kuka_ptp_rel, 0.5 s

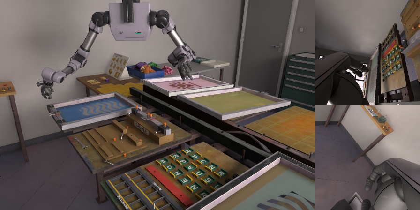R joints -1 31 84 6 -108 119, 304 -560 74, -7 12 -99, -60 -80 -5, 6, tips 16 32 109, 22 61 110, 5 44 74, -11 40 66, -27 37 60. L joints -24 35 132 -11 -51 4, 427 413 282, 42 53 -74, -90 36 -26, 96, tips 15 12 123, 26 -105 124, 5 -106 125, -16 -106 122, -40 -102 103. Torso joints 707. Base. Camera 1859 370 668, -93 -9 -36, -10 100 0

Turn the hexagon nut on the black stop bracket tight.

R: PTP_REL {A1 5.97, A2 3.85, A3 -6.53, A4 11.67, A5 0.64, A6 -39.83}
R: GRIP(5.4)
